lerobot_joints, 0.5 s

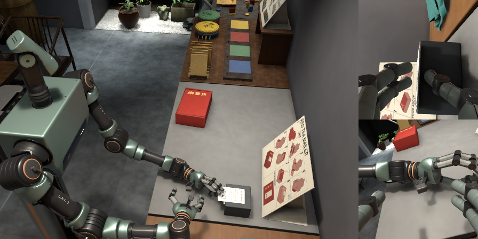R joints 26 -1 72 68 -93 24, 558 -15 954, 0 93 -37, 96 -10 -25, 91, tips 0 -54 145, 12 53 147, -12 54 146. L joints 18 -5 54 117 -33 -126, 690 73 875, 86 -51 0, 0 0 -100, 16, tips 0 17 146, 12 -16 147, -12 -16 147. Torso joints 750. Base. Camera 643 -774 2054, -11 74 -67, 99 14 -1
{"right_j1.pos": 26.4, "right_j2.pos": -0.7, "right_j3.pos": 72.3, "right_j4.pos": 67.5, "right_j5.pos": -93.1, "right_j6.pos": 23.9, "right_grip.pos": 72, "right_thumb_x.pos": 0.0, "right_thumb_y.pos": -54.4, "right_thumb_z.pos": 145.3, "right_index_x.pos": 11.5, "right_index_y.pos": 52.6, "right_index_z.pos": 146.6, "right_middle_x.pos": -11.5, "right_middle_y.pos": 53.9, "right_middle_z.pos": 146.2, "left_j1.pos": 17.8, "left_j2.pos": -4.9, "left_j3.pos": 53.6, "left_j4.pos": 116.5, "left_j5.pos": -32.7, "left_j6.pos": -126.0, "left_grip.pos": 12, "left_thumb_x.pos": 0.0, "left_thumb_y.pos": 16.9, "left_thumb_z.pos": 145.6, "left_index_x.pos": 11.5, "left_index_y.pos": -15.9, "left_index_z.pos": 146.5, "left_middle_x.pos": -11.5, "left_middle_y.pos": -15.8, "left_middle_z.pos": 146.5, "t1.pos": 750.2, "forward.pos": 0.0, "left.pos": 0.0, "turn_left.pos": 0.0}

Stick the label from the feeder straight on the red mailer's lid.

{"right_j1.pos": 26.4, "right_j2.pos": -0.7, "right_j3.pos": 72.3, "right_j4.pos": 67.5, "right_j5.pos": -93.1, "right_j6.pos": 23.9, "right_grip.pos": 72, "right_thumb_x.pos": 0.0, "right_thumb_y.pos": -54.5, "right_thumb_z.pos": 146.0, "right_index_x.pos": 11.5, "right_index_y.pos": 53.0, "right_index_z.pos": 146.5, "right_middle_x.pos": -11.5, "right_middle_y.pos": 53.5, "right_middle_z.pos": 146.2, "left_j1.pos": 19.2, "left_j2.pos": -5.3, "left_j3.pos": 51.5, "left_j4.pos": 117.3, "left_j5.pos": -32.6, "left_j6.pos": -127.3, "left_grip.pos": 11, "left_thumb_x.pos": 0.0, "left_thumb_y.pos": 14.9, "left_thumb_z.pos": 145.6, "left_index_x.pos": 11.5, "left_index_y.pos": -14.9, "left_index_z.pos": 146.5, "left_middle_x.pos": -11.5, "left_middle_y.pos": -14.8, "left_middle_z.pos": 146.5, "t1.pos": 750.2, "forward.pos": 0.0, "left.pos": 0.0, "turn_left.pos": 0.0}
